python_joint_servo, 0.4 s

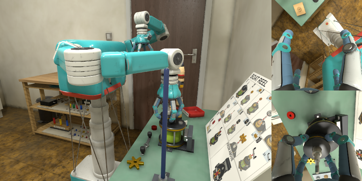R joints 72 61 -62 99 -93 92 -67, 485 -274 114, 0 -1 -100, 49 -87 1, 52, tips 0 -32 122, 33 0 122, 0 33 123, -32 0 123. L joints 106 44 -55 123 -61 99 17, 273 84 308, 0 0 -100, 0 -100 0, 126, tips 0 73 123, 73 0 123, 0 -73 123, -73 0 123. Torso joints 359. Base. Camera 560 -841 372, -33 91 -27, 94 33 -2
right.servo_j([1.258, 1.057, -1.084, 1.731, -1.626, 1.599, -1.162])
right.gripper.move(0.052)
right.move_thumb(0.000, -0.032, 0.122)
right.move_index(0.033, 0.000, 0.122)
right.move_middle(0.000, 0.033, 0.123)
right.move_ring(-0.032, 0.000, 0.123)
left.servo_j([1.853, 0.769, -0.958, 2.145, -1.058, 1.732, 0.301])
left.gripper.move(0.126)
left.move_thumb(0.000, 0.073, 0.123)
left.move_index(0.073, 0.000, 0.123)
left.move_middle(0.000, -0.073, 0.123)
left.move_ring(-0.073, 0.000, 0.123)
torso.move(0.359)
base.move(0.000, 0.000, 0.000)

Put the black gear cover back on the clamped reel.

right.servo_j([1.250, 1.050, -1.092, 1.725, -1.631, 1.590, -1.162])
right.gripper.move(0.037)
right.move_thumb(0.000, -0.015, 0.116)
right.move_index(0.007, 0.000, 0.112)
right.move_middle(0.000, 0.005, 0.112)
right.move_ring(-0.006, 0.000, 0.112)
left.servo_j([1.853, 0.768, -0.958, 2.140, -1.057, 1.735, 0.297])
torso.move(0.358)
